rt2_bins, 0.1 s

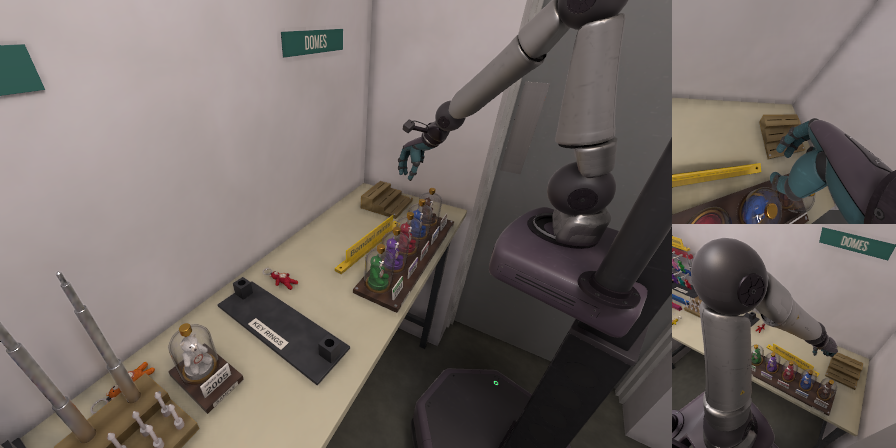R 511 -24 1077, 5 12 -99, 90 -43 -1, 30, tips 15 24 124, 23 69 126, 6 70 125, -10 40 66, -21 39 60. Base. Camera -43 797 1499, 62 -57 -54, -68 -73 0

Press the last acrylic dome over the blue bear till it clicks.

0 129 128 128 128 128 128 175 128 128 128 128 128 128 128 128 128 128 128 128 128 128 128 128 128 128
